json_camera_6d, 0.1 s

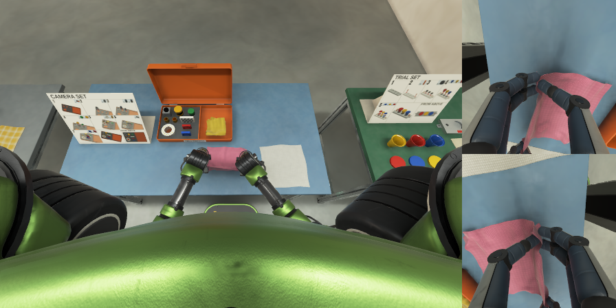R 69 87 925, -1 48 88, -9 87 -48, 0, tips 0 -7 143, 12 7 145, -12 6 145. L -137 73 929, -1 48 88, -5 -88 48, 0, tips 0 6 143, 12 -7 145, -12 -7 145. Base. Head 0 69. Camera 953, 0 -36 -93
{"right": {"position": [0.069, 0.087, 0.925], "rotation": [0.996, 0.080, -0.036, -0.088, 0.873, -0.481], "gripper": 0.000, "thumb": [0.000, -0.007, 0.143], "index": [0.012, 0.007, 0.145], "middle": [-0.012, 0.006, 0.145]}, "left": {"position": [-0.137, 0.073, 0.929], "rotation": [-0.999, 0.041, -0.033, -0.052, -0.875, 0.481], "gripper": 0.000, "thumb": [0.000, 0.006, 0.143], "index": [0.012, -0.007, 0.145], "middle": [-0.012, -0.007, 0.145]}, "base": [0.000, 0.000, 0.000], "head": [0.000, 1.199]}

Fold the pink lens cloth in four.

{"right": {"position": [0.068, 0.104, 0.929], "rotation": [0.996, 0.082, -0.031, -0.086, 0.855, -0.512], "gripper": 0.000, "thumb": [0.000, -0.001, 0.140], "index": [0.012, 0.001, 0.143], "middle": [-0.012, 0.001, 0.143]}, "left": {"position": [-0.138, 0.090, 0.934], "rotation": [-0.999, 0.040, -0.034, -0.052, -0.858, 0.512], "gripper": 0.000, "thumb": [0.000, -0.001, 0.140], "index": [0.012, 0.000, 0.142], "middle": [-0.012, -0.002, 0.143]}, "base": [0.000, 0.000, 0.000], "head": [0.000, 1.197]}
